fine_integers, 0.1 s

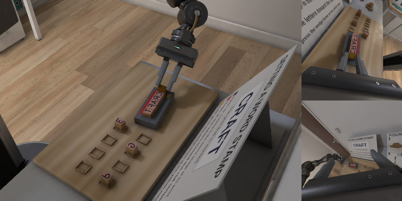R 445 -202 479, 79 52 -34, 41 -85 -34, 110. L 596 178 76, -12 -74 -66, -99 4 14, 23. Camera 836 -460 680, -29 65 -70, 92 38 -3
44522,-20223,47884,-21997,-2356,-13841,11000,59569,17781,7581,17019,-16595,6086,2318

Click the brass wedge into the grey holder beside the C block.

44528,-20238,47884,-21996,-2356,-13845,11000,59445,17821,7068,16961,-16951,6638,0
